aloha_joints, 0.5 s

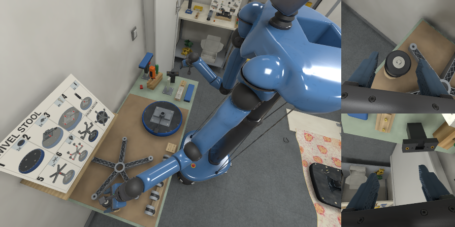R joints 23 -13 130 -23 -91 37, 366 -430 263, 23 -52 -82, 91 41 0, 72. L joints 46 26 79 14 -67 159, 561 649 262, 58 28 -76, 44 -90 0, 69. Torso joints 750. Base. Camera 310 678 1129, 7 -57 -82, -97 -22 7
[0.810, 0.460, 1.375, 0.246, -1.175, 2.775, 0.73, 0.396, -0.225, 2.277, -0.403, -1.583, 0.651, 0.77, 0.750, 0.000, 0.000, 0.000]

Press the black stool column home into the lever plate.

[0.810, 0.456, 1.348, 0.249, -1.145, 2.766, 0.31, 0.395, -0.224, 2.277, -0.403, -1.584, 0.651, 0.77, 0.749, 0.000, 0.000, 0.000]
